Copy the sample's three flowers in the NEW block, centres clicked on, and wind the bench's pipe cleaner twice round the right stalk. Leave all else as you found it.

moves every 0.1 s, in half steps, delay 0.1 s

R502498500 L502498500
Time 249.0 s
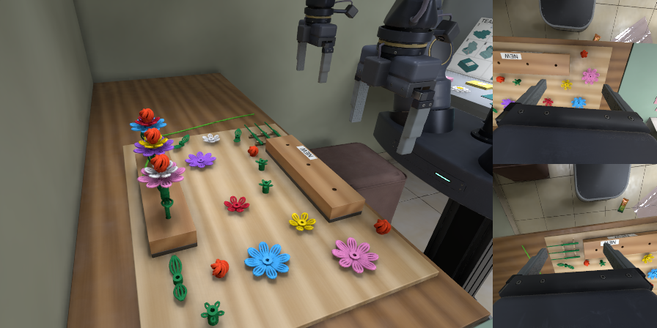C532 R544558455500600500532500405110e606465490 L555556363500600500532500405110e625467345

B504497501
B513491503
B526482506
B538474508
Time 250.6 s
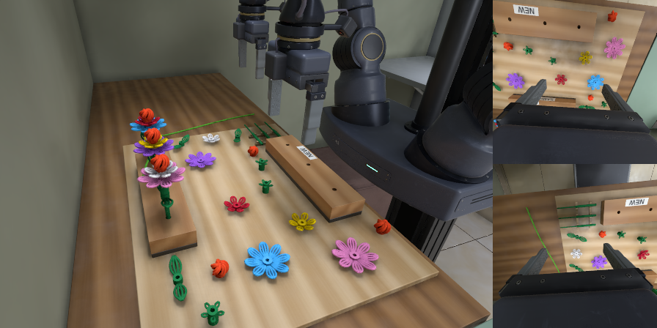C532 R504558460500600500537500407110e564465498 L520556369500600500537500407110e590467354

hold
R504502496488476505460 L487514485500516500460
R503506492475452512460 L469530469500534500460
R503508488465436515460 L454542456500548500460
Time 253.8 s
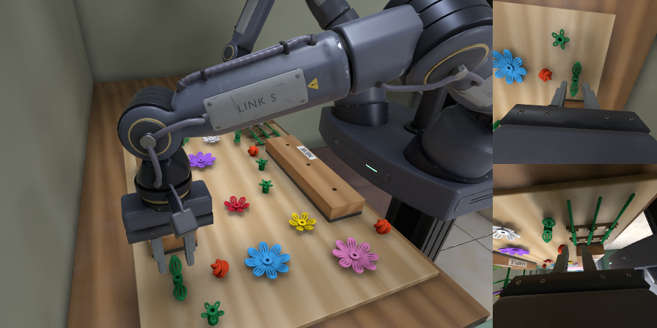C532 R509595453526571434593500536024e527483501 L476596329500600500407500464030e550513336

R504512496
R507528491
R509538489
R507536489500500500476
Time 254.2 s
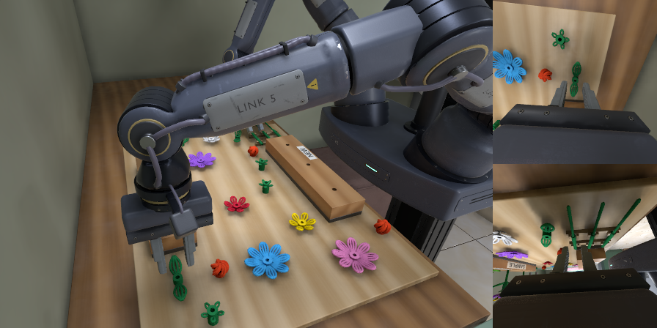C532 R510599452526571434593500537024e525485501 L476596329500600500407500464030e550513336

R505524491
hold
R502500500
hold
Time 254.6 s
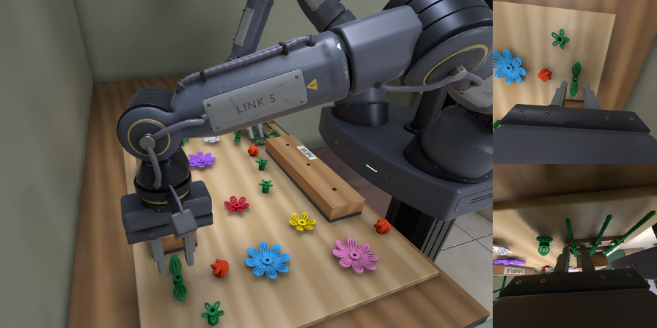C532 R510604451526570434593500537013e522489502 L476596329500600500407500464030e550513336

hold
hold
hold
R502470500
R504440496502504498500
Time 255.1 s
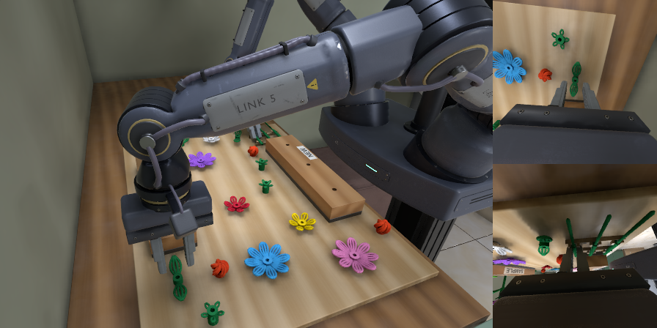C532 R510603451526570434593500537007e522489502 L476596329500600500407500464030e550513336

R516418480508522481500
R526418459515542462500
R537442442521558446500
R542470432524570433500
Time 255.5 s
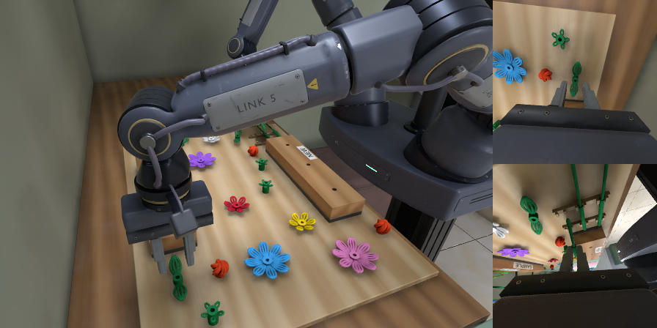C532 R513588446525571434597482517007e532478498 L476596329500600500407500464030e550513336

R544488430525576427500
R544490430525576427500
R546490429527576429500
R546490429528576431500
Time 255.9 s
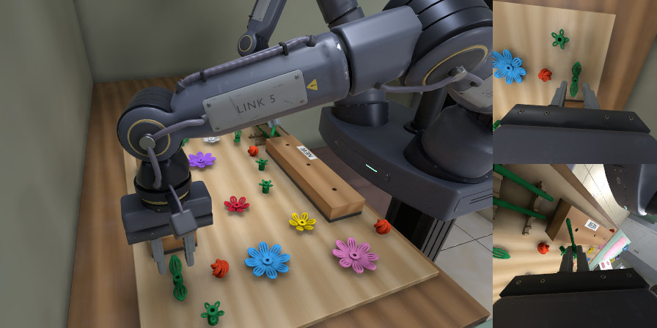C532 R522585431526571434570439462007e536474491 L476596329500600500407500464030e550513336

R546490429527576429500e506488453
R544490430525576429500e505490451
R544490430525576429500e505490451
R544490432526576431500
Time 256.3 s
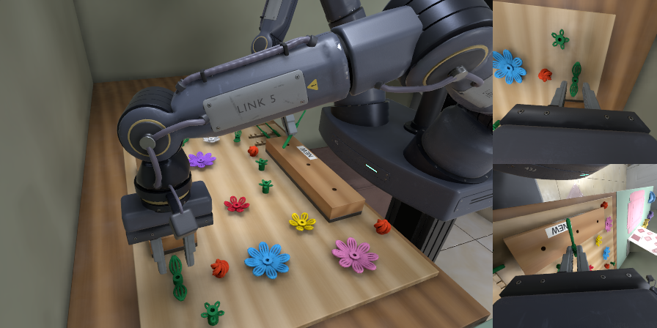C532 R531583416526571435504432427007e538471482 L476596329500600500407500464030e550513336

R544488432526576431500
R544490432525576429500
R546490429525576429500
R544490432526574431500
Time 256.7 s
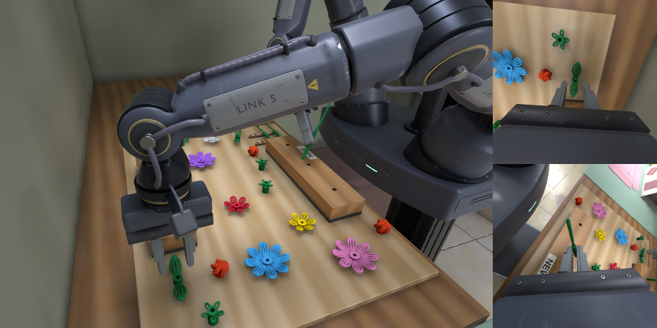C532 R540582402526571434436461433007e540469472 L476596329500600500407500464030e550513336

R537490444521562444500
R528492459516548456500
R514496479508526475500
hold
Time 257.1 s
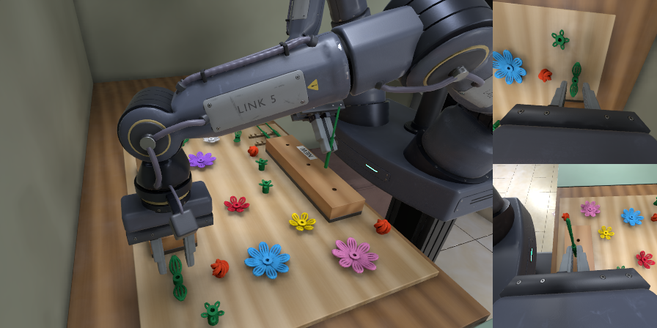C532 R547580391526571435407498462007e542469464 L476596329500600500407500464030e550513336

R502498500
R502498502
R502498502500500500500
hold
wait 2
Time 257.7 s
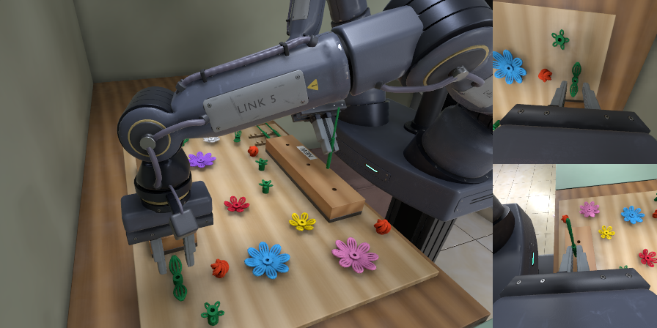C532 R547580391526571434407500464007e542469464 L476596329500600500407500464030e550513336

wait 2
R505504485 L502518502
R507510471 L500536502500502502500
R508514461 L500548502500504500500
R508512459 L500540500500504500500
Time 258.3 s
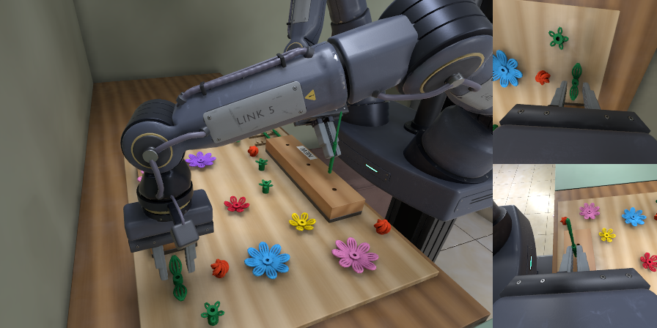C532 R548581387526571434407500463007e541470461 L476601329500600500406500465030e549515336

R509512463 L502524502
R507510469 L502506500500500502483
R504510482
R501510494 L502498502
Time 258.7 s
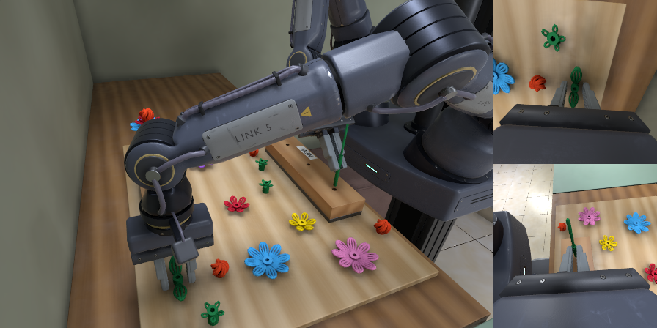C532 R549584379526571434407500463007e538472454 L476605329500600500406500466030e548518336

R500512502
R502512502
R502508502
hold
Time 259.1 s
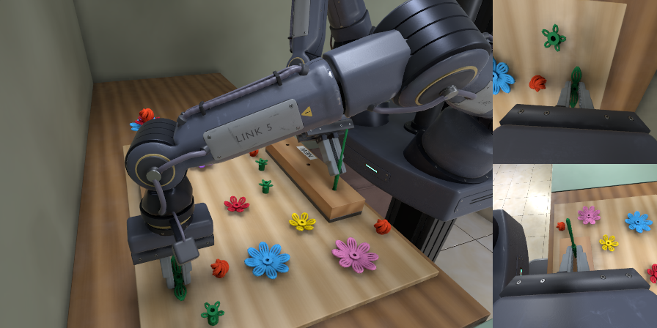C532 R549586379526571434407500464007e537474452 L476605329500600500406500466014e549518336

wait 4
L500498502
hold
hold
hold
R502512502
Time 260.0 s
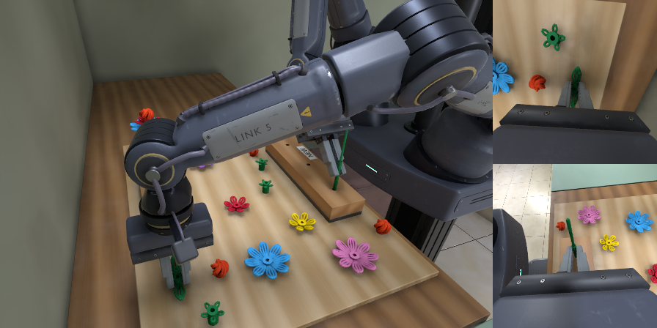C532 R549587379526571434407500464007e536474451 L475605329500600500406500466013e548518336

R502524502
R500530500
R500528502500500500517 L502498502
R502516502
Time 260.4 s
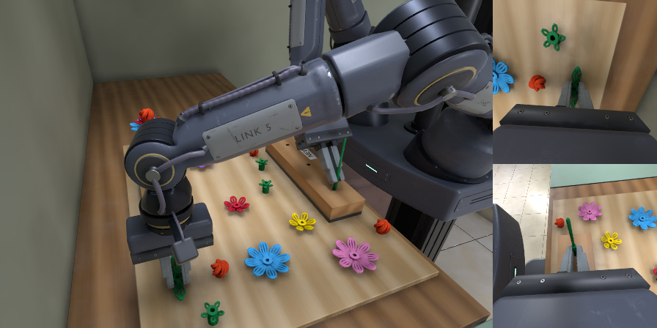C532 R549591379526571434407500463007e534477448 L475605329500600500406500466013e548518336

R502506502
hold
hold
hold
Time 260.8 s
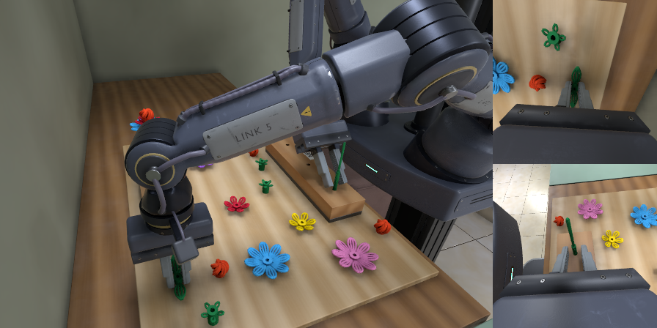C532 R549593379526571434407500463024e533478446 L475605329500600500406500466013e549518336

hold
hold
hold
R496482516 L502468502
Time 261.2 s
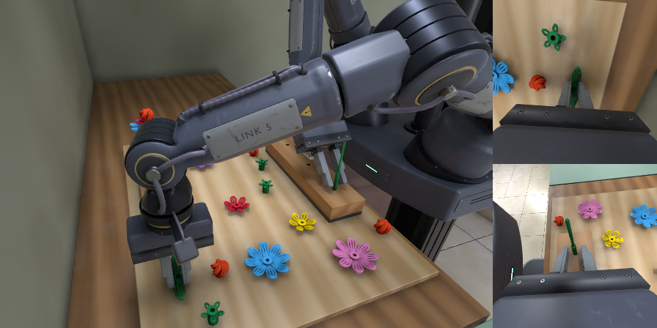C532 R549593379526571434407500463024e533478446 L475605329500600500406500466013e549518336

R489466533500498502500 L502434502
R488454541497492508500 L500398502
R490456543492480519500 L504386504
R485474558484458540500 L513376509
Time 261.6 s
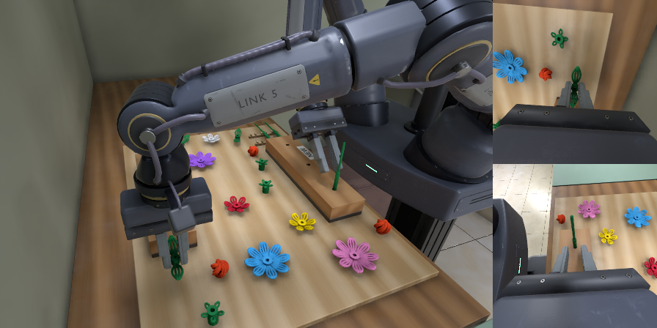C532 R547586385526571434408496460024e535474454 L475591329499600500406500466013e551512336

R479494576477438558500 L526380522
R478504584476430567500 L548402540
R478506588474426569500 L570422556
R480506586474426569500e497500551 L587452568e572424499
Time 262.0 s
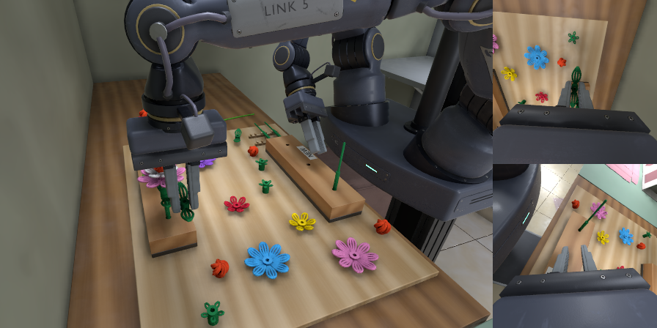C532 R542585400525571434443456431024e537471467 L482569335499600500406499466013e558498338

R478508586474426569500e499502550 L596476575
R478508584476428567500 L598494577500498498500
R476506585474426567500 L600500577
R476506585474426569500 L600500579
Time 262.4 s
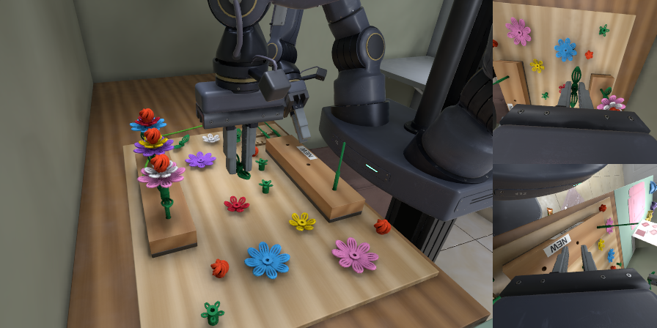C532 R537586418526571434510430429024e537471479 L501564350500600500406499465013e574483339

R478506584474428569500 L598500577
R478506586475426571500 L600500579502498500500
R478506586475426571500 L600500579
R478508584474426569500 L598498577
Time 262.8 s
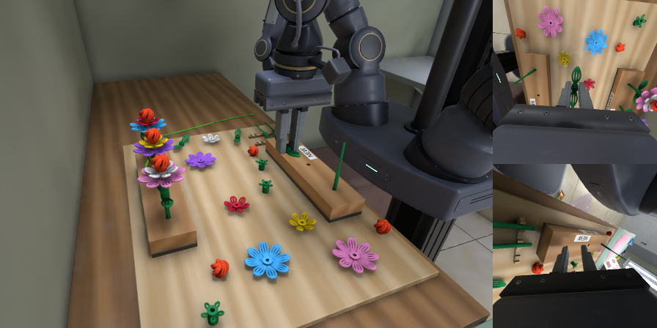C532 R532587436525570434572440464024e538472490 L521564366499600500407499464013e587473343

R476508585474426569500 L596498575
R478508582476428569500 L578500561
R479514578478432564500 L561500546
R485530556484450546500 L533498525
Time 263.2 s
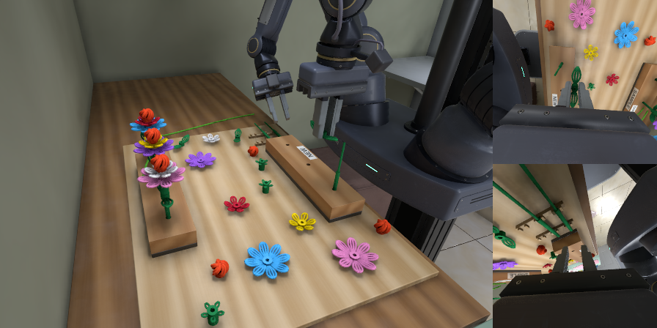C532 R527589454525571434597482518024e539474498 L539565380499600500407499464013e599468347

R493542531490472525500e459532512 L513498509
R499530510495488513500 L502500500
R500512502
R502500500 L502498500500498500500
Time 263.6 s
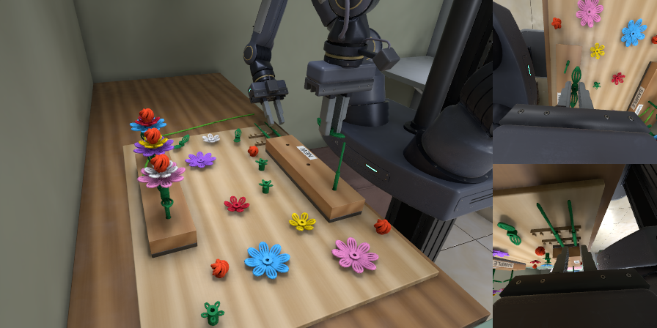C532 R525596460526570434593501537024e533479502 L542565382500600500407500464013e601467348

hold
L502500500500500500500
L502500498
hold
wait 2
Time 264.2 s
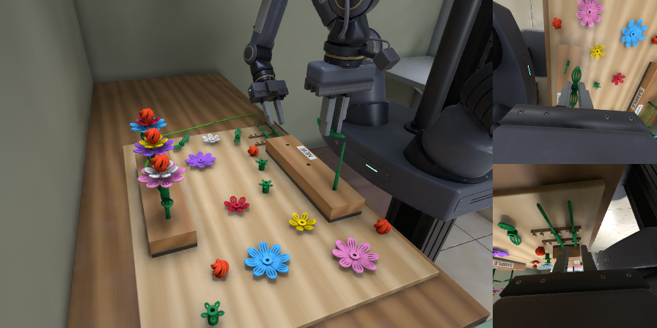C532 R525596460525571434593500536024e533479502 L542565382500600500407500464013e601467348

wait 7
R504514496 L518502494
R507530491 L531504489
R509538489 L537504486
R507536489 L535504487
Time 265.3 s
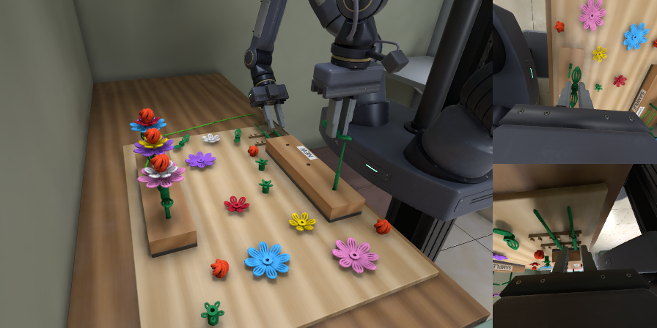C532 R526600459525571434593500536024e531482502 L545565381500600500407500464013e603466348

R503522494 L523506492
R502506498500500500476 L510510497
L502514500
R502498500 L502516500
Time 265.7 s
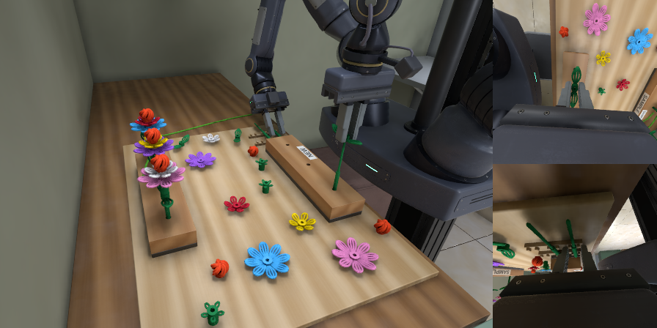C532 R526604457526570434593500536024e526486503 L549567380500600500407500464013e607466348

L502510500
hold
hold
hold
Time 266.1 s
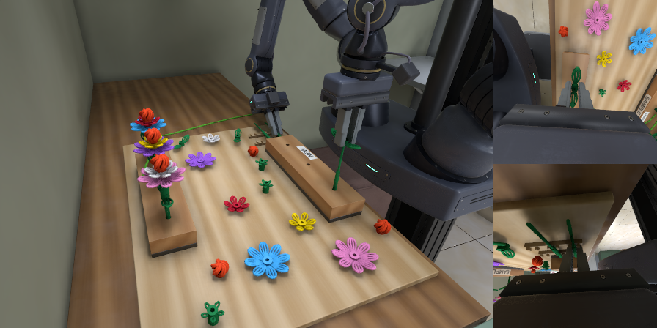C532 R526604457526571434593500536007e526486503 L549569380500600500407500464013e606466348

L502518500
L502538500
L502552500
L502552500
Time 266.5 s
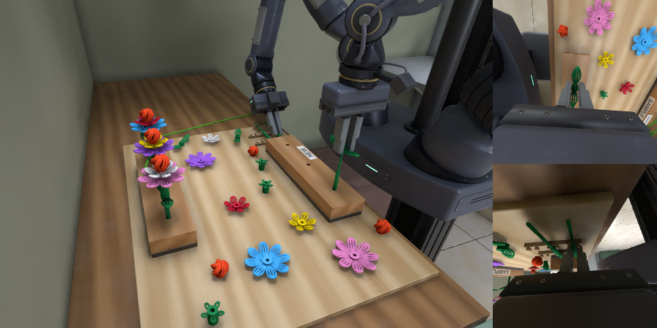C532 R526604457526571434593500536007e526486503 L549574380500600500407500464013e603467348

L504550500
L502542500500500500517
L502526500
hold
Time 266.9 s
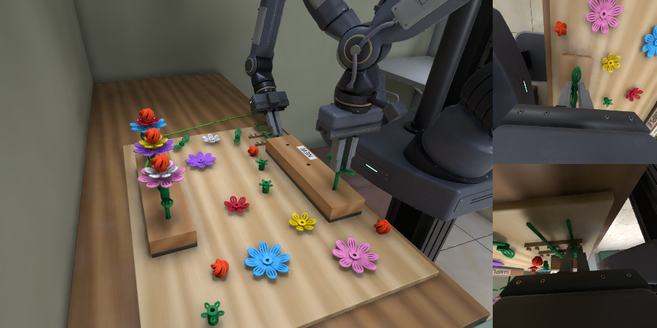C532 R526604457526571434593500536007e526486503 L549584380501600500407501464013e594469347

L502498500500500502500
hold
hold
hold
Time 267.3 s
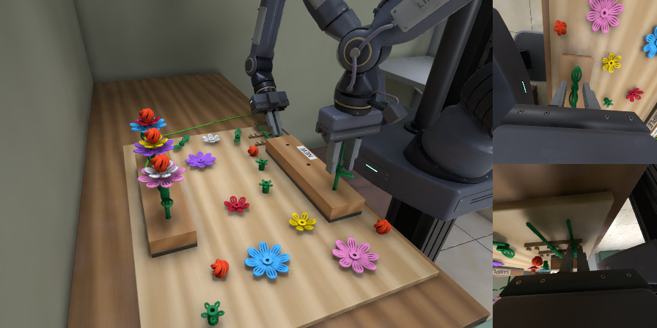C532 R526604457526571434593500536007e526486503 L549584380500600500407500464030e593469347

hold
R502470500 L502470500
R502442496504506496500 L502440498
R508430483510526477500 L499410494500498500500
R511440469516546456500 L493402485500492500514
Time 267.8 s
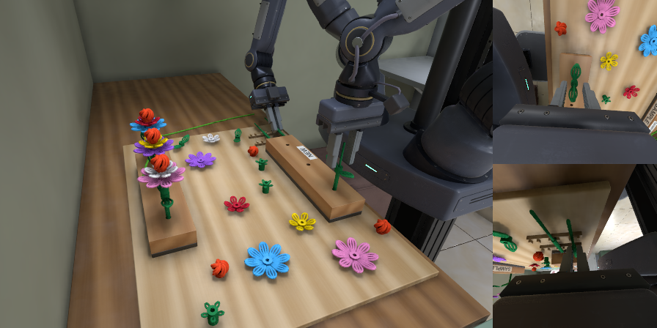C532 R526598457525571434594499535007e531481502 L549578380500600500407500464030e598468347

R512458457520562440500 L468434461500476500500
R511474451524572433500 L443480433500460500500
R513486451525574429500 L428518416500452498500
R514488453528574431500 L428534414500450500500
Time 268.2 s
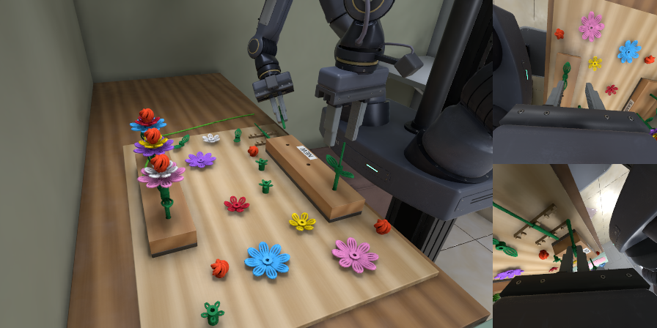C532 R528589449525571434592461493007e539474496 L542565372500600500414500450044e605467347

R515486450527576429500 L428542414500448500500
R515484450526576431500 L430542416500450500500
R514486453526574431500e505488465 L430542416498452500500
R514486454526574431500e505488463 L430542416498452502500
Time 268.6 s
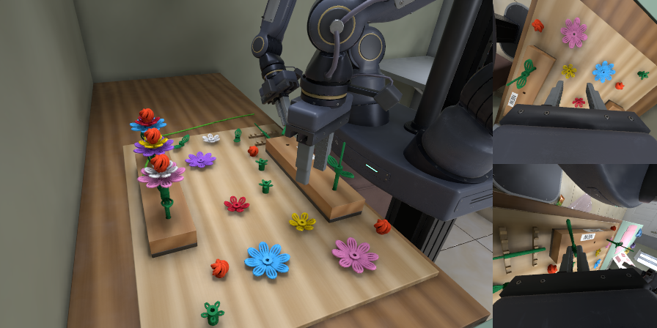C532 R531586439525571434546431443007e540471490 L527573354501600501437501422044e592472343

R514486453525576429500e507490465 L428542416498450502500
R516486452525574429500 L430542418500450502500
R514486453526574431500 L430542418500450502500
R513484451526576431500 L428542416498450500500
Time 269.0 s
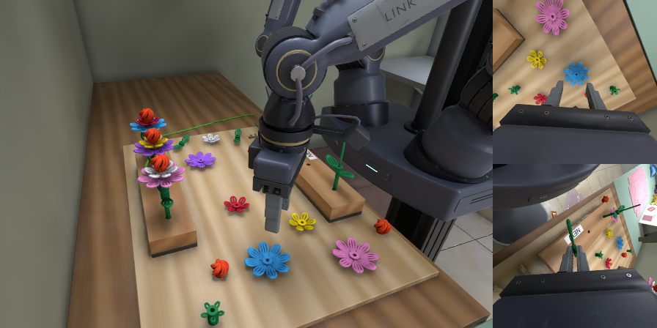C532 R534584429526571434475439425007e542469483 L512582337500600501468501405044e578481338

R514486453526574431500 L428540418498450500500
R514486454526572433500 L430538422498454502500
R512488461521562442500 L441534433500460502500
R509490473514546458500 L459524452500470502500
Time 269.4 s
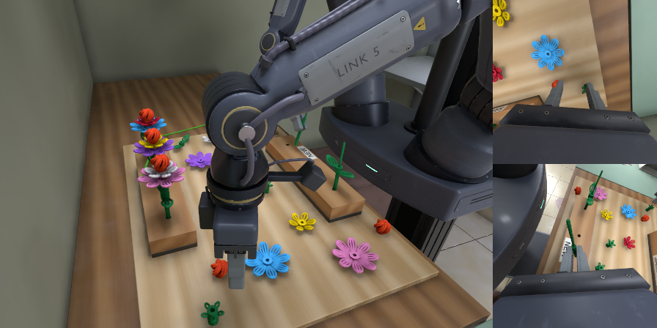C532 R536581419526571435419479445007e545467477 L497590320500600500502500400044e565494335

R507494487508526477500 L478512476498484502500
hold
hold
L502498502500500500500
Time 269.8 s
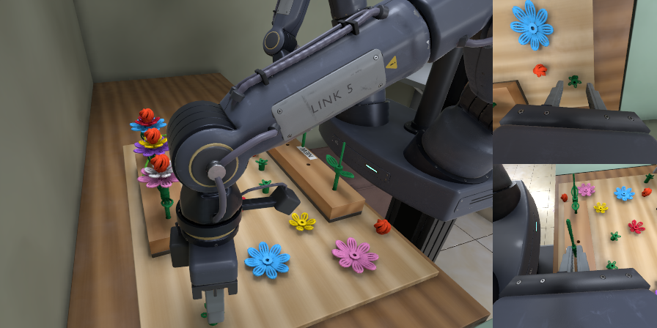C532 R537580415525571434407500464007e546466475 L492594313500600500516500401044e560501333

R500500500
hold
hold
hold
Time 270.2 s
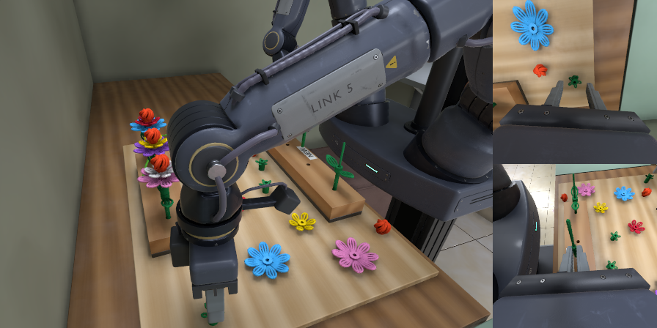C532 R537580415525571434407499464007e546467475 L492594313500600500516500401044e560501333

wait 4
R505504485 L500518500500502500500
R507510471 L498540500
R510514461 L498552500500504500500
R510514461500500500500 L500546500
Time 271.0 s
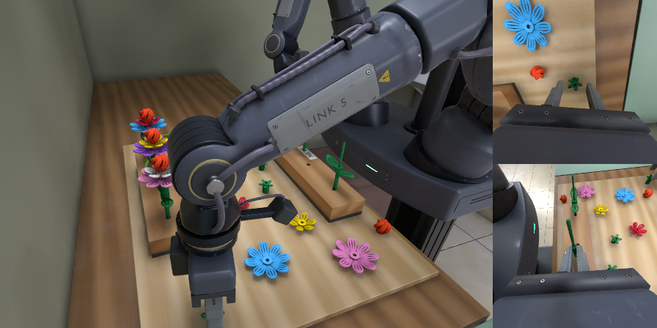C532 R538581411525571434407500464007e544467473 L491599313500600500515500401044e558503333

R511510463 L500526500
R507510467 L502508502500500500484
R504510480
R503510494
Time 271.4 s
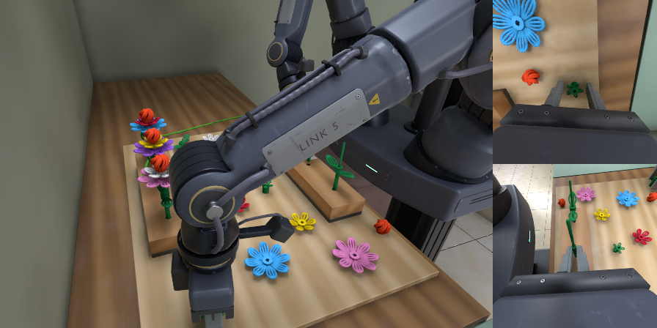C532 R539584404526571434407500464007e541469467 L491604313500600500514500401044e557507332

R502510502
R502512504
R502508502
hold
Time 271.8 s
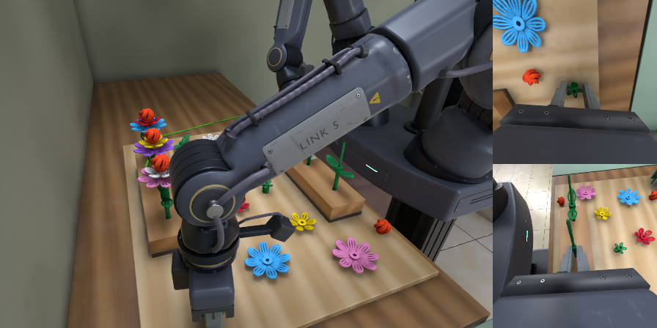C532 R540587404525571434407500464007e538471465 L491604313500600500514500401030e557506332

hold
R500512502
R500524502
R502530500e471522473
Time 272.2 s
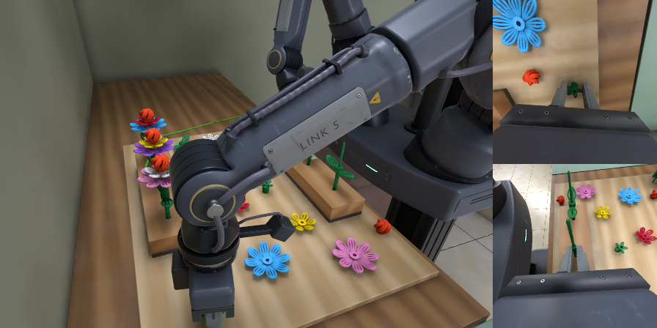C532 R540588403525571434407500464007e537471464 L491604313500600500514500401029e557506332

R502526500500500500517
R502516502
hold
hold
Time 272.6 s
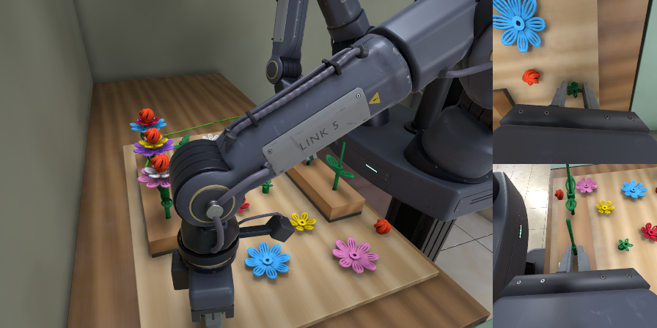C532 R539593403526571434407500464016e532475460 L491604313500600500514500401029e557506332

hold
hold
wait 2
R496482516 L505472506
R489466531500498502500 L511448513500498500500
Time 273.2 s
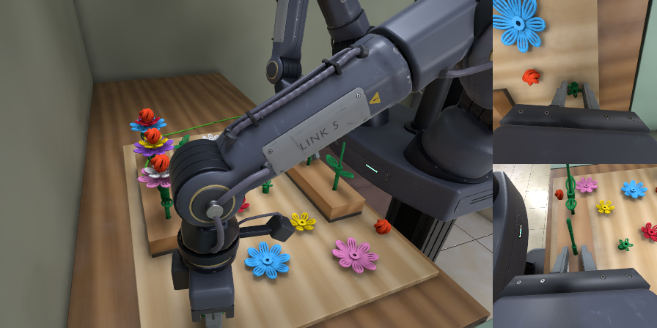C532 R540593403526571434407500464024e532475460 L491604313500600500514500401029e557506332

R489454537497492508500 L532438539500492500500e535442511
R489456535492480519500 L554444561500484500500
R486474540485458538500 L567450576500480500500
R480496548479438556500 L570454580500480500500
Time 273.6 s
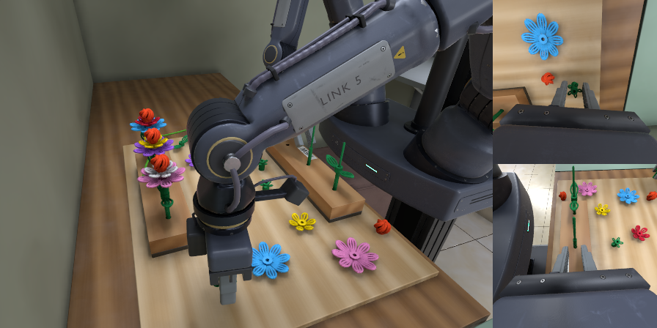C532 R537585410525571434410493458024e539469469 L497593320500600500520500402029e563495335

R477506554474428567500 L572456584500480500500
R477506554474428567500 L570456582500480500500
R479506554474428569500 L572456582500480500500
R479506554474428569500 L572456582502480498500
